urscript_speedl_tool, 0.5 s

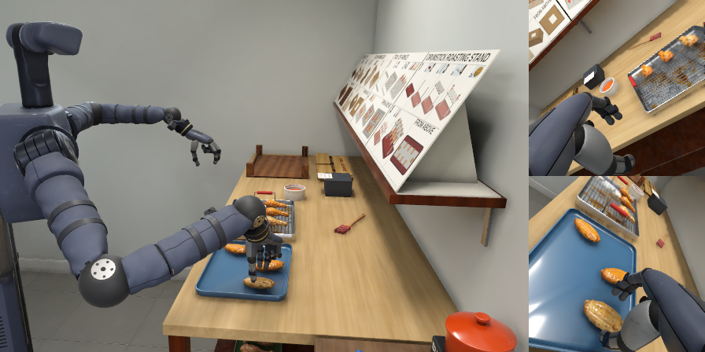R -10 517 947, 0 100 0, 33 0 94, 54, tips 15 13 125, 24 82 125, 6 81 126, -10 40 66, -21 39 60. L -225 402 1604, 14 99 0, -99 14 2, 55, tips 15 -12 125, 24 -81 125, 6 -82 125, -10 -40 66, -21 -39 60. Base. Camera 1471, 0 28 96, 100 -1 0

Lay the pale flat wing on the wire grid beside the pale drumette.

speedl(in_tool([0.000, 0.000, 0.053, 0.00, 0.00, -0.03]), a=5) # right
rq_move(111) # right
set_thumb([0.000, 0.000, 0.000]) # right
set_index([0.000, 0.000, 0.000]) # right
set_middle([0.000, 0.000, 0.000]) # right
set_ring([0.000, 0.000, 0.000]) # right
set_little([0.000, 0.000, 0.000]) # right
speedl(in_tool([0.000, 0.000, 0.000, 0.00, 0.00, 0.00]), a=5) # left
rq_move(110) # left
set_thumb([0.000, 0.000, 0.000]) # left
set_index([0.000, 0.000, 0.000]) # left
set_middle([0.000, 0.000, 0.000]) # left
set_ring([0.000, 0.000, 0.000]) # left
set_little([0.000, 0.000, 0.000]) # left
set_base([0.000, 0.000, 0.000])
